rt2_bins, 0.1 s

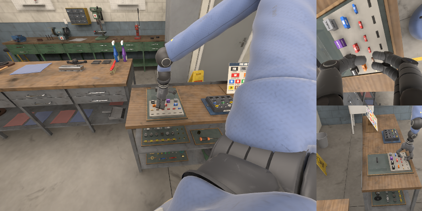R 605 -462 83, 15 -11 -98, -57 81 -17, 12, tips 0 -18 158, 15 16 160, -15 17 160. Base. Head -37 40. Camera 123 -59 611, 61 -46 -65, -61 -80 0

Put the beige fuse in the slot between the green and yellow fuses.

0 138 141 126 127 127 129 233 128 128 128 128 128 128 128 128 128 128 128 128 128 128
